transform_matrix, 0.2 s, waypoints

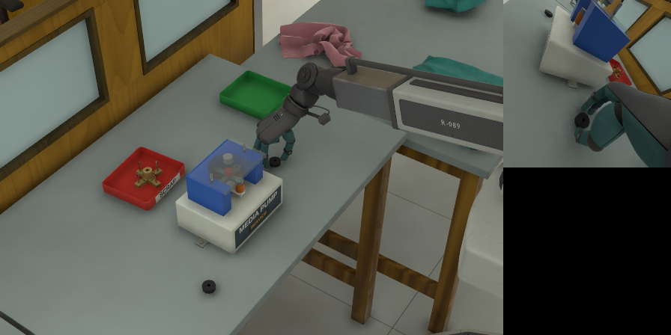R 682 -41 21, 0 -1 -100, 55 84 0, 35, tips 15 23 122, 24 72 123, 6 73 123, -8 32 78, -18 33 70. Base. Camera -128 1194 1337, 43 -60 -67, -82 -57 -2
matrix: -0.835 0.550 0.001 0.682 0.550 0.835 -0.006 -0.041 -0.004 -0.004 -1.000 0.021; gripper: 0.035; thumb: 0.015 0.023 0.122; index: 0.024 0.072 0.123; middle: 0.006 0.073 0.123; ring: -0.008 0.032 0.078; little: -0.018 0.033 0.070
base: 0.000 0.000 0.000

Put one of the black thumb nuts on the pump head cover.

matrix: -0.835 0.550 0.001 0.682 0.550 0.835 -0.006 -0.041 -0.004 -0.004 -1.000 0.018; gripper: 0.019; thumb: 0.015 0.032 0.122; index: 0.024 0.063 0.123; middle: 0.006 0.064 0.123; little: -0.018 0.033 0.071
